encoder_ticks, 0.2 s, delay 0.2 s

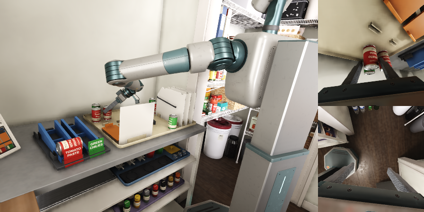R joints 21 109 -54 139 -102 56 -140, 278 -498 143, 0 0 -100, 0 -100 0, 128. L joints 58 61 -81 98 -152 87 110, 623 593 71, 31 64 -70, -90 43 0, 66. Torso joints 764. Base. Camera -527 752 467, 87 -40 -29, -39 -92 10
2290,3293,1435,3632,887,2685,460,128,2707,2747,1130,3164,317,3037,3302,66,764,0,0,2048

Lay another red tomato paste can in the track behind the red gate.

2290,3293,1435,3632,887,2685,461,128,2694,2740,1128,3152,307,3024,3310,66,764,0,0,2048
